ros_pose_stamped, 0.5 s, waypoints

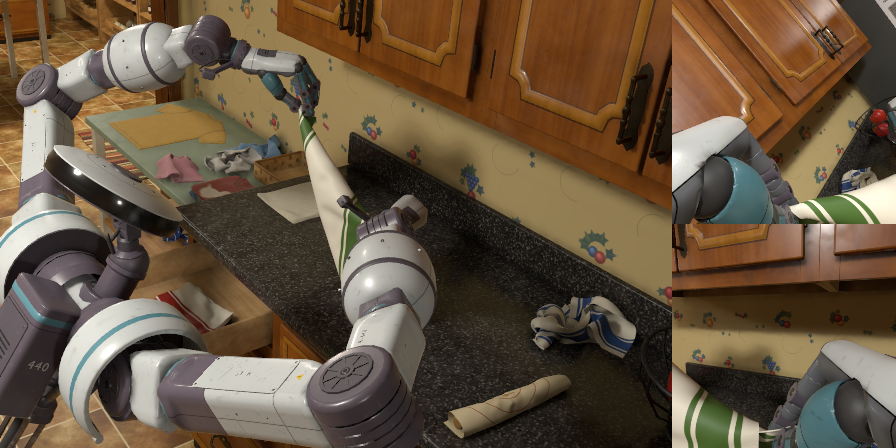R 659 -153 1192, 23 62 -75, 93 7 35, 0, tips 19 52 153, 30 63 155, 6 63 154. L 656 142 1362, 46 -28 -84, -59 61 -52, 0, tips 22 -49 154, 30 -64 155, 7 -61 154. Base. Camera -305 -1171 1957, 55 68 -47, 79 -60 6
right_pose: {position: {x: 0.6589, y: -0.1526, z: 1.1923}, orientation: {x: -0.595, y: -0.722, z: -0.335, w: 0.114}}
right_gripper: {position: 0.0000}
right_thumb: {thumb_x: 0.0193, thumb_y: 0.0523, thumb_z: 0.1533}
right_index: {index_x: 0.0304, index_y: 0.0635, index_z: 0.1552}
right_middle: {middle_x: 0.0061, middle_y: 0.0631, middle_z: 0.1537}
left_pose: {position: {x: 0.6562, y: 0.1423, z: 1.3623}, orientation: {x: -0.377, y: 0.883, z: -0.229, w: 0.160}}
left_gripper: {position: 0.0000}
left_thumb: {thumb_x: 0.0215, thumb_y: -0.0494, thumb_z: 0.1542}
left_index: {index_x: 0.0295, index_y: -0.0641, index_z: 0.1553}
left_middle: {middle_x: 0.0066, middle_y: -0.0613, middle_z: 0.1543}
base: {forward: 0.0000, left: 0.0000, turn_left: 0.000}

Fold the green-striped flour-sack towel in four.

right_pose: {position: {x: 0.6490, y: -0.1557, z: 1.2155}, orientation: {x: -0.601, y: -0.739, z: -0.304, w: 0.012}}
right_thumb: {thumb_x: 0.0257, thumb_y: 0.0865, thumb_z: 0.1374}
right_index: {index_x: 0.0282, index_y: 0.0389, index_z: 0.1436}
right_middle: {middle_x: 0.0065, middle_y: 0.0534, middle_z: 0.1488}
left_pose: {position: {x: 0.6480, y: 0.1660, z: 1.3284}, orientation: {x: -0.452, y: 0.845, z: -0.229, w: 0.168}}
left_thumb: {thumb_x: 0.0255, thumb_y: -0.0859, thumb_z: 0.1377}
left_index: {index_x: 0.0284, index_y: -0.0395, index_z: 0.1442}
left_middle: {middle_x: 0.0066, middle_y: -0.0513, middle_z: 0.1488}
base: {forward: 0.0001, left: -0.0001, turn_left: 0.000}
